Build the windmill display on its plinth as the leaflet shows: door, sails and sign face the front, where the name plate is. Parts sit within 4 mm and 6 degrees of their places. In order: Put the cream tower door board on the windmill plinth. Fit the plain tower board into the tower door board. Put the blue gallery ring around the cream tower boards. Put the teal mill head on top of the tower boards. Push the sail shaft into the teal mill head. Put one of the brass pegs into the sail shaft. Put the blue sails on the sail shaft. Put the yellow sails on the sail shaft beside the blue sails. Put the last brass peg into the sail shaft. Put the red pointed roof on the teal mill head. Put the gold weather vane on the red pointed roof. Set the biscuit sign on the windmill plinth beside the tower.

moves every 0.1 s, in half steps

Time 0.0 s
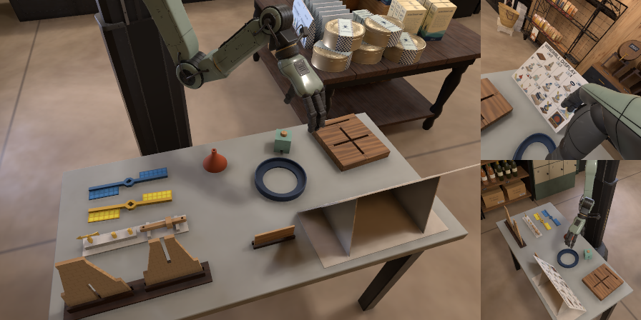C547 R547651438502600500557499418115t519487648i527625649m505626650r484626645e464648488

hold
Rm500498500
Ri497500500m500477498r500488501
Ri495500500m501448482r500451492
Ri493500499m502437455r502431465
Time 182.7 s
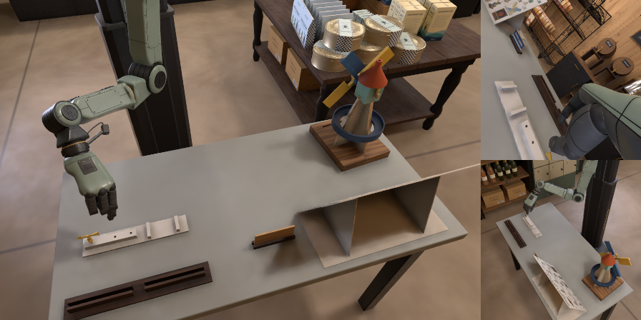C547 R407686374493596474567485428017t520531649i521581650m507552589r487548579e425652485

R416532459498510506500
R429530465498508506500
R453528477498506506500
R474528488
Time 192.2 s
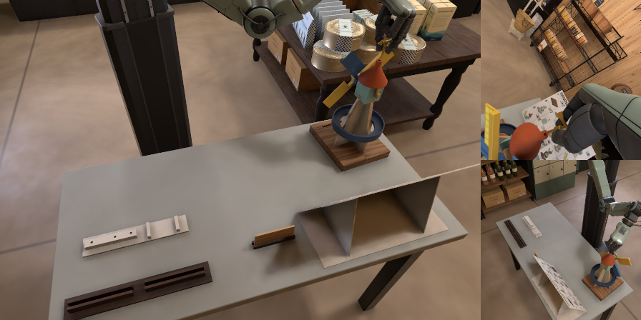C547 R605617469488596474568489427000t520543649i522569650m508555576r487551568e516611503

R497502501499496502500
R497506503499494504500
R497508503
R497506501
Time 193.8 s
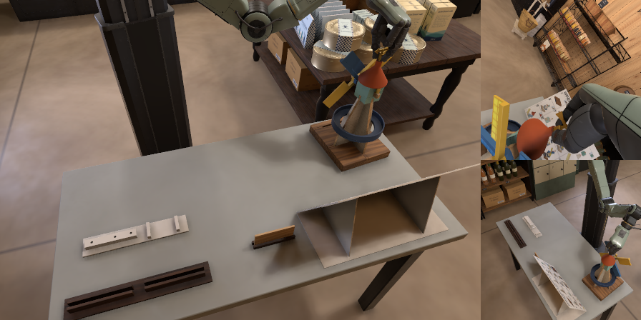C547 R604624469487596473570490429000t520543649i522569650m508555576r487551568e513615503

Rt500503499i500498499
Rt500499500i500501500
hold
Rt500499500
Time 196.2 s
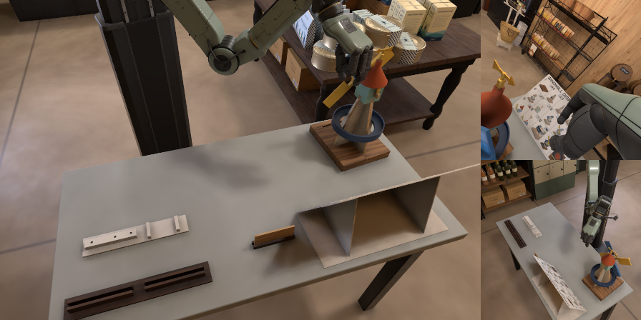C547 R575629444509599488559485421013t519533649i521579650m508553589r487548579e490635489

R435554434510508482500
R437554434510510480500
R437556434512510481500
R439556433512510481500
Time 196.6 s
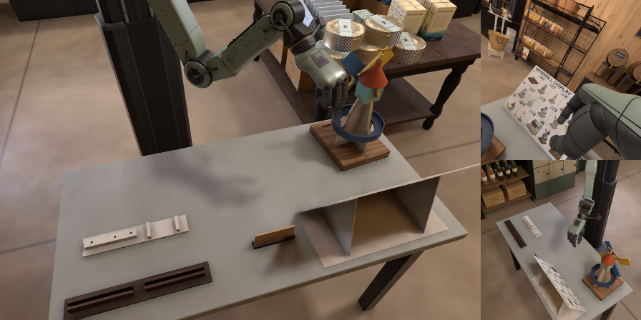C547 R561641430523597496551484416013t519533649i521579650m508553589r487548579e471645485

R442558430513510479500
R442558430513510479500
R442558430513512477500
R445560428513512477500
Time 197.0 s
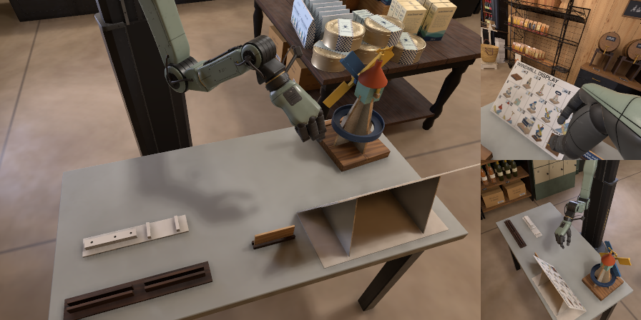C547 R549654414540592504542486410013t519533649i521579650m508553589r487548579e455650485

R445560428513512477500
R445560428514512475500
R445560428514512475500
R445560428513512477500
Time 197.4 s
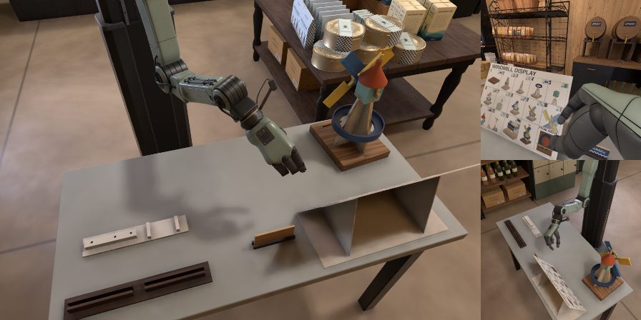C547 R538667398556582511532490406013t519533649i521579650m508553589r487548579e445652486

R445558428515514478500
R445558428515514478500
R442558430513512479500
R440558431515510479500
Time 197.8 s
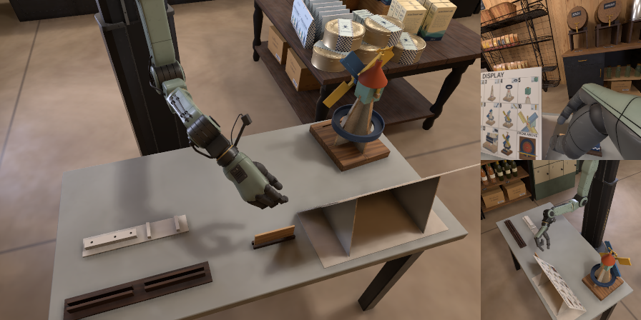C547 R526680383571569514522497403013t519533649i521579650m508553589r487548579e442652483

R440558431515510479500
R440558436514512481500
R444554443514512483500
R452550454510508486500
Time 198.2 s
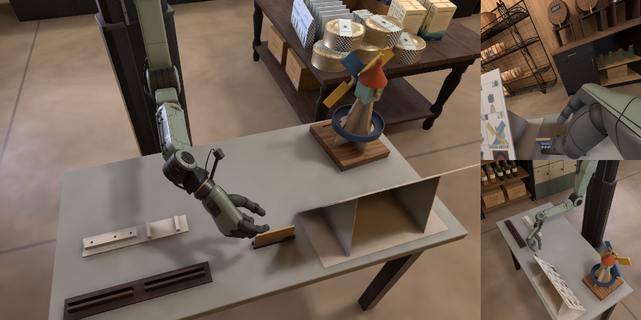C547 R514691369581556516515506401013t519533649i521579650m508553589r487548579e440650474

R470542470507506492500
R486534485504504495500
R495524496
R500516500
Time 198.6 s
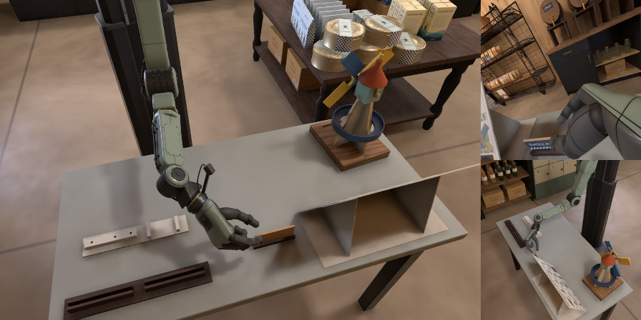C547 R511698366584552516514508401013t519533649i521579650m508553589r487548579e439648468

R501510503
R499506502
R500504500
hold
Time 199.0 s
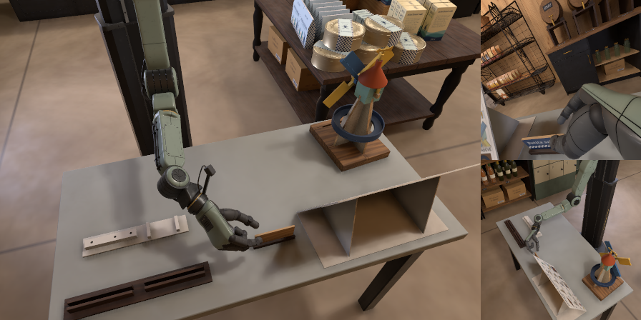C547 R511699366583553516514508401013t519533649i521579650m508553589r487548579e440648468

hold
hold
R500518500
R500536500
R500540500
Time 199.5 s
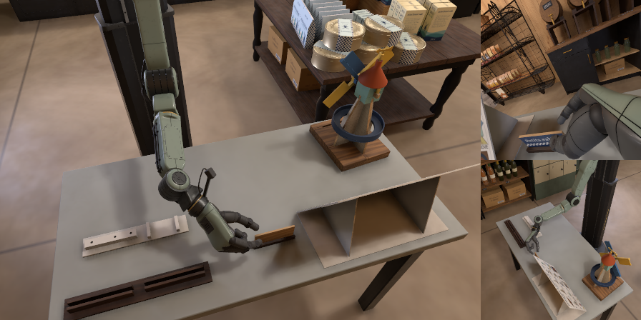C547 R511703366583553516514508401013t519533649i521579650m508553589r487548579e440647467

R500534500
R498520499
hold
hold
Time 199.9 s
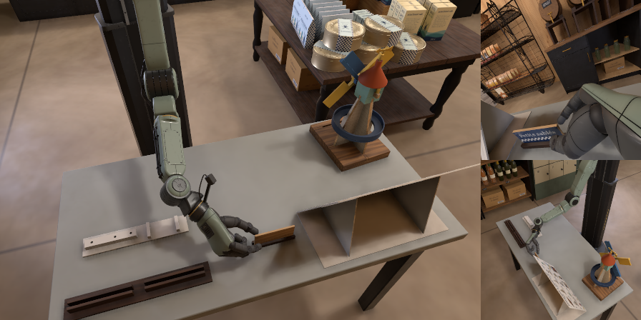C547 R511708366583553516514508401013t519533649i521579650m508553589r487548579e440647465

hold
Rt500503500i500498500
Rt500506500i500494500
hold
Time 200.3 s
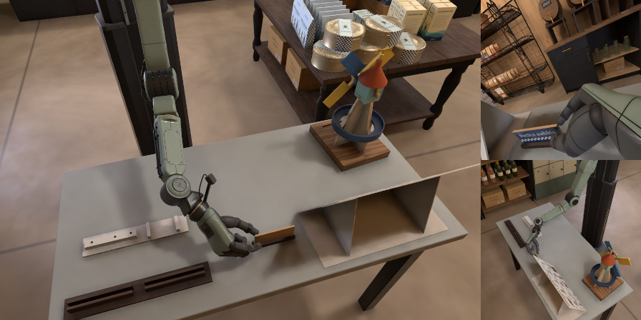C547 R511708366583553516514508401008t519537649i521575650m508553589r487548579e440647465

Rt500505500i501494500
Rt500505500i501494500
Rt500505500i501494500
Rt500505500i501494500
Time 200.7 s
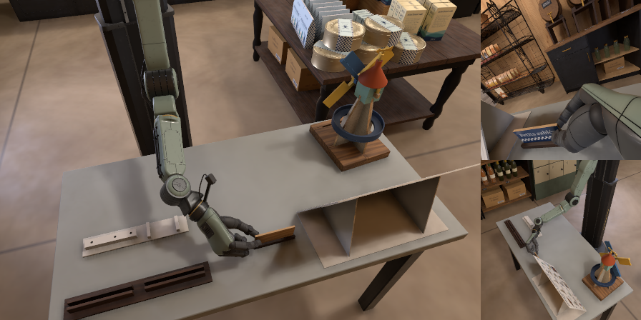C547 R511708366583553516514508401000t520543649i522568651m508553589r487548579e440647465

Rt500505500i501494500
R502496501t500501499
R502480501t501506498i501494498m500500499
R500464500t501511496i501490495m500500496r500500497
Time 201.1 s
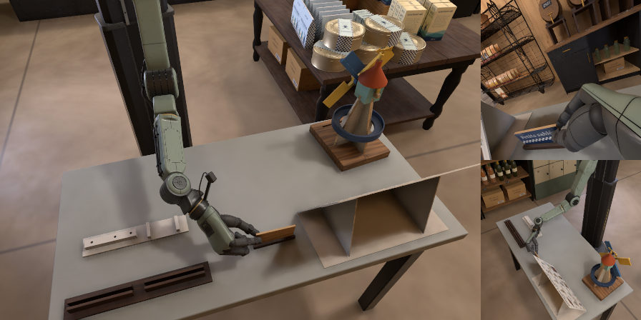C547 R511705366583553516514508401000t520544649i522565651m508553588r487548579e440647466

R500456500t502515495i502488495r500500496
R500456500m500500496
R500474500i502487495m500500496r500500497
R500492500t502512496m500500496r500500497
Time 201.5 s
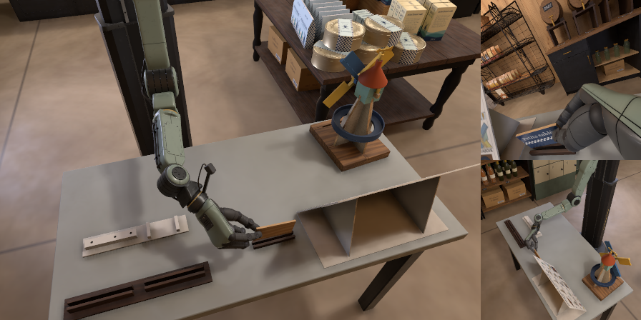C547 R511698366583553515513508401000t519546648i522565650m508553583r487548574e440648469

Rm500500496r500500497
Rm500500496r500501497
R501500504
R505496525m500500497r500501497
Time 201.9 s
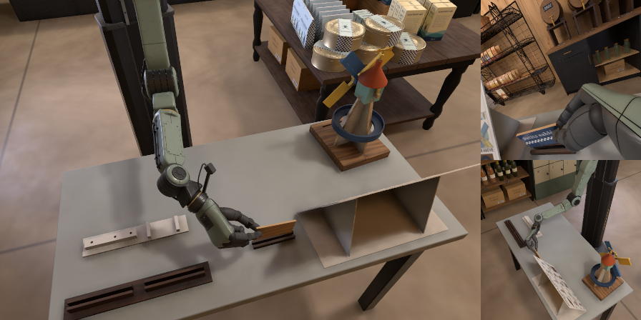C547 R511698367583553516513508401000t519546648i522565650m508553578r487549571e439648469

R510494549
R519490575502500501500m500501498r500501498
R526486592503500503500
R533484598503500505500r500502499
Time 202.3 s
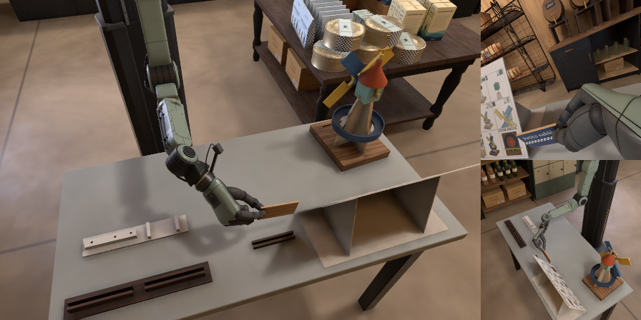C547 R515695384582555516513509401000t519546648i522565650m508554576r487551568e438652484

R535482597505500506500
R538480593506498506500
R543478593506498508500
R543476593505500510500
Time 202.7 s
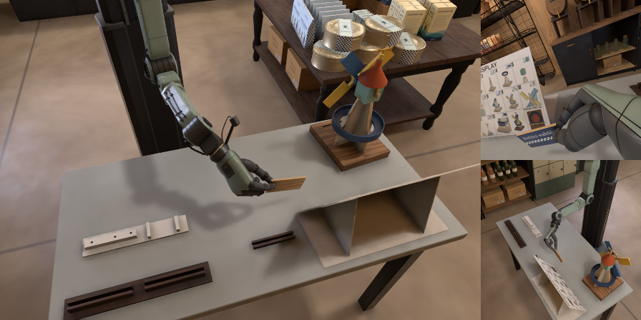C547 R524691406578560517511514402000t519546648i522565650m508554576r487552568e433654500

R542476595505500510500
R543478593507500511500
R543480593507500513500
R543480593507498511500
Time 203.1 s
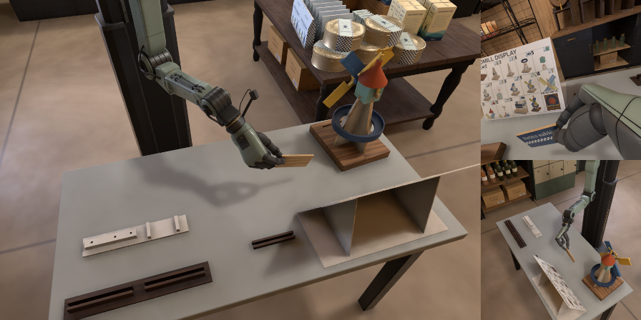C547 R531687424573566519509518402000t519546648i522565650m508554576r487552568e427654508

R542482595507498511500
R539484596506498508500
R538488595505498506500
R537492597505498504500
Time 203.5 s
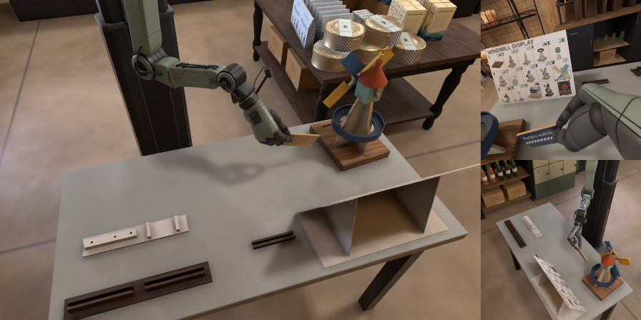C547 R541683448568570521507522403000t519546648i522565650m508554576r487552568e423653508

R539498598
R539504596502496494500
R542510595502496488500
R544516593501496484500
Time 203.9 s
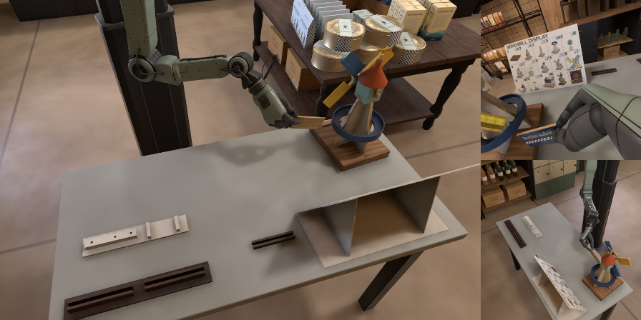C547 R550684469572566522509522403000t519546648i522565650m508554576r487552568e419653505

R550520589498494479500
R559524579498494474500
R566528571497494470500
R570530559497494470500
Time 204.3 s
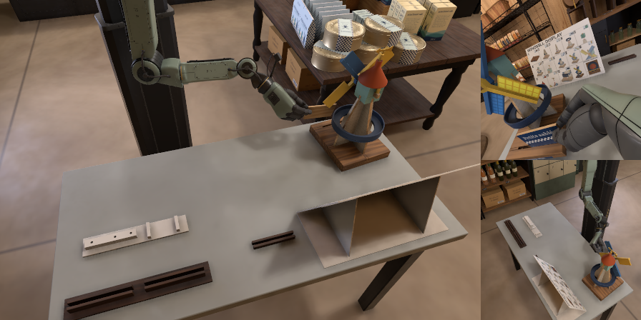C547 R562688485582553522515517403000t519546648i522565650m508554576r487552568e422653502

R569530547496494472500
R565532528497496476500
R562534511498496479500
R546530493500496487500
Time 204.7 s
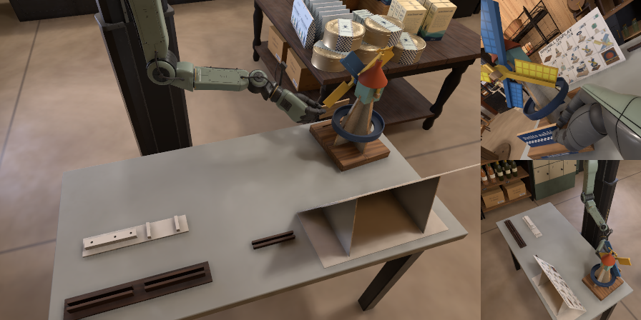C547 R578694492590536524522510403000t519546648i522565650m508554576r487552568e434654502

R525526480501498496500
R510520476
R504512480
R504506489
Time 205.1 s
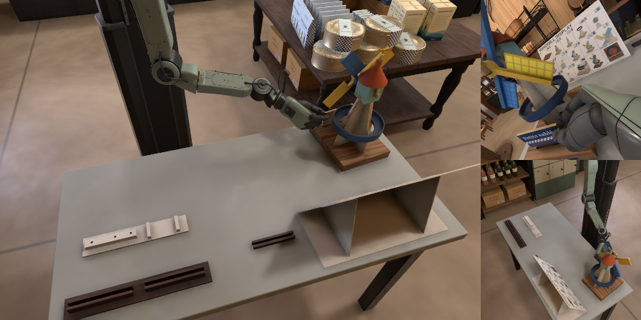C547 R580698488590535525523510403000t519546648i522565650m508554576r487552568e438654502

R504506493
hold
hold
hold
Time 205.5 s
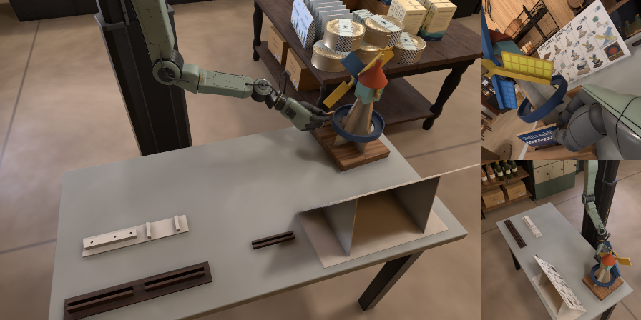C547 R581698488590536525523510403000t519546648i522565650m508554576r487552568e439654502

R498502499
R498506499502498501500
R499510497
R501508498
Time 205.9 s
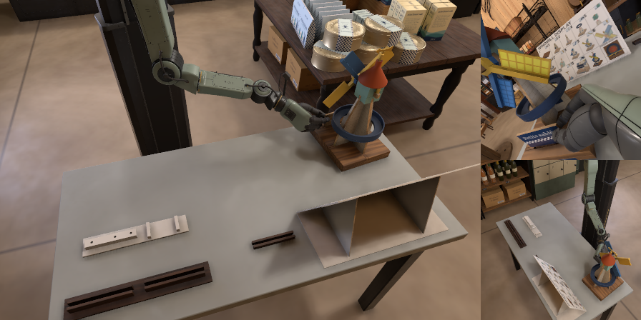C547 R581700488590536526524511403000t519546648i522565650m508554576r487552568e439654502

R500506500
R498504499
hold
hold
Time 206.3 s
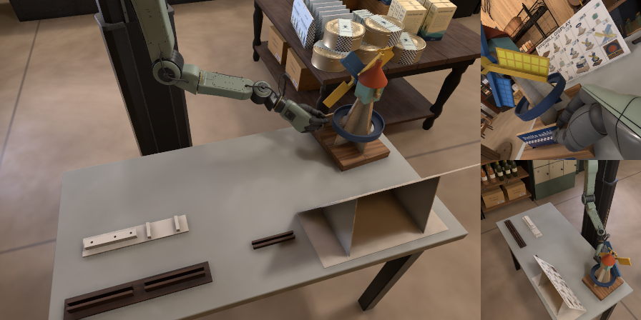C547 R581701488590536526523511403000t519546648i522565650m508554576r487552568e439654502

hold
R498500499
R496502499498500499500
R498502499497500501500
R502504501496500505500
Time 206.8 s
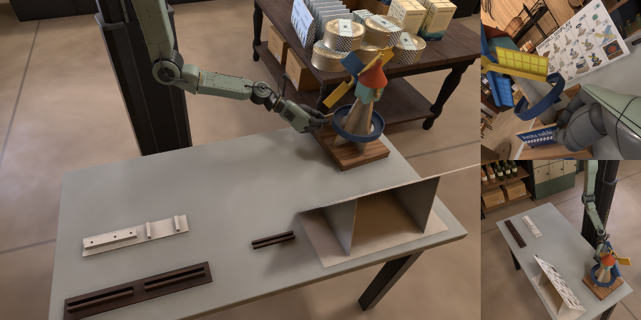C547 R580701487589537525523510403000t519546648i522565650m508554576r487552568e439654502

R504504501496500505500
R504506501498500506500
R504508501
R502510501499500502500
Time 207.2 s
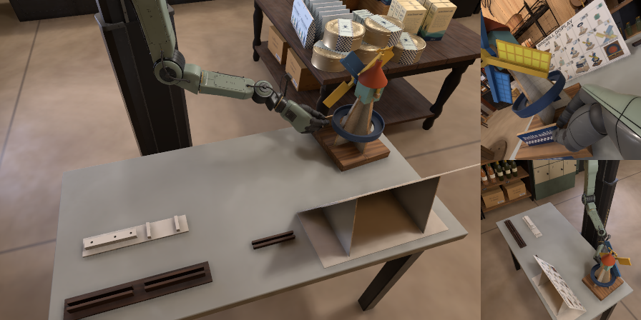C547 R581703488588540525523510403000t519546648i522565650m508554576r487552568e440654502

hold
R500502500
hold
hold
Rt502509498i502490497
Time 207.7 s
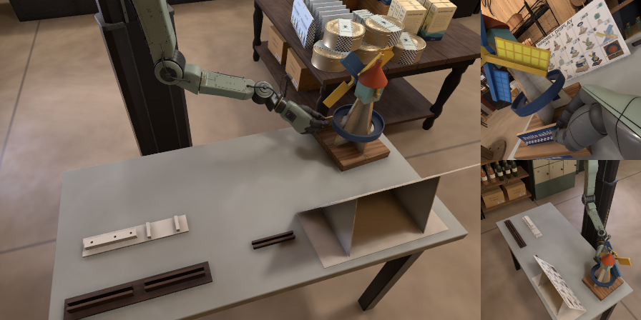C547 R581704488588541525523510403000t519546648i522565650m508554576r487552568e441654502

Rt501503499i501497499
Rt500499500i500501500
hold
Rt500499500
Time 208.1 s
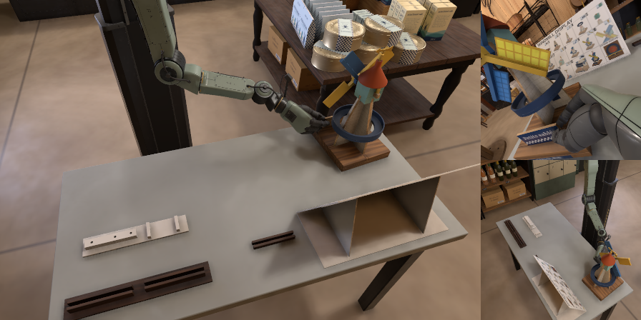C547 R581704488588540525523510403000t519544649i522567650m508554576r487552568e441654502

Ri500501500
Rt500497500i499503500
Rt500494499i499507499m500499503r500499503
Rt500495500i499506500m500497505r500499506
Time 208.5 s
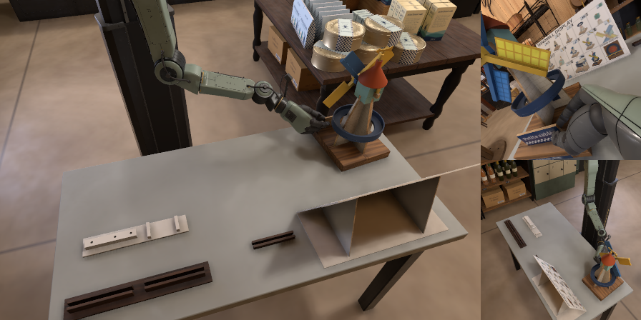C547 R581704488588540525523509403004t519540648i521571650m508553578r487551570e441654502

Rt500498500m500499509r500499506
R498500499r500499506
R483494495m499500505r500498505
R466488489m499499504r500498504
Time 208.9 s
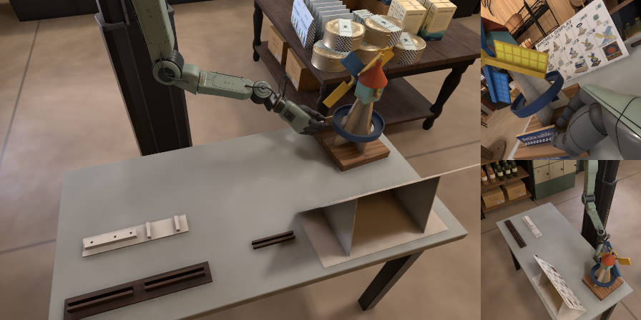C547 R580703487588540525523510403006t519539648i521574650m508552586r487550577e439654502

R453482490m500500503r500499503
R449474497m500501502
R445466510m500501502
R442460520
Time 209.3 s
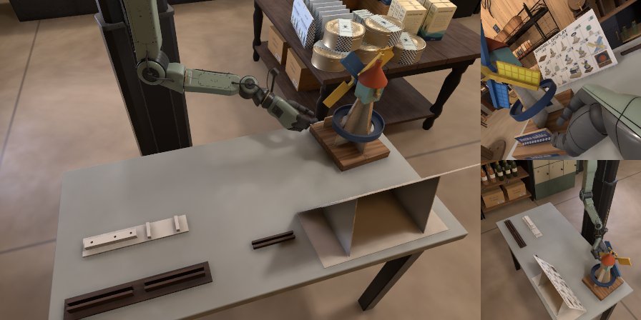C547 R568698487588541525523510403005t519539648i521574650m508552589r487549580e426654502

R442456524
R447458523
R459468519
R472478515
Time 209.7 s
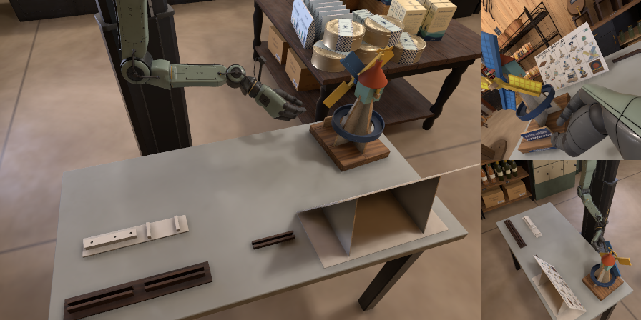C547 R556688492588541524523510403006t519539648i521574650m508552590r487549580e413652500

R487488507
hold
hold
hold
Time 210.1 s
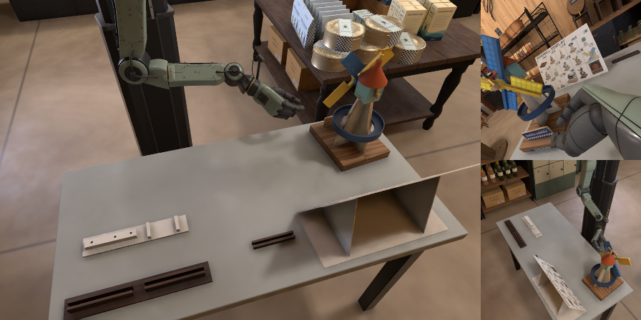C547 R555687492588541525523510403006t519539648i521574650m508552590r487549580e411652500

hold
hold
hold
hold
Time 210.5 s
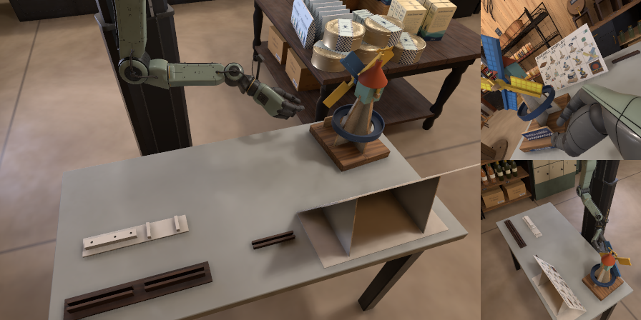C547 R555687492588540525523510403006t519539648i521574650m508552590r487549580e411652500

done
